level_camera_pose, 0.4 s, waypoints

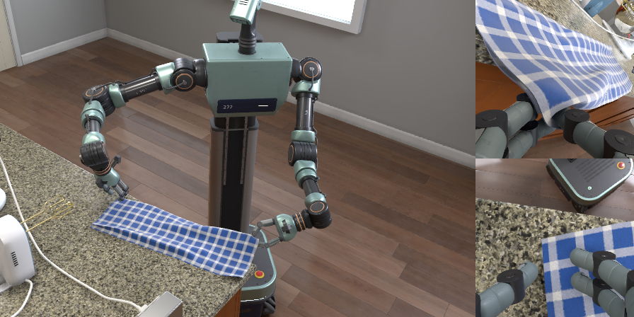R -371 1098 1354, 14 94 32, 92 0 -40, 28, tips 0 -23 146, 12 21 147, -12 22 147. L 113 1130 1185, -92 37 -16, -38 -65 66, 0, tips 0 5 146, 12 -5 148, -12 -4 147. Camera 2061, 3 56 83, 100 -6 0
R407774588514594532592500460028t500500500i500500500m500500500 L528782546408537484462435566000t500500500i500500500m500500500

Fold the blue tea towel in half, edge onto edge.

L528768543408536483461412529000t500486493i500513494m500512495
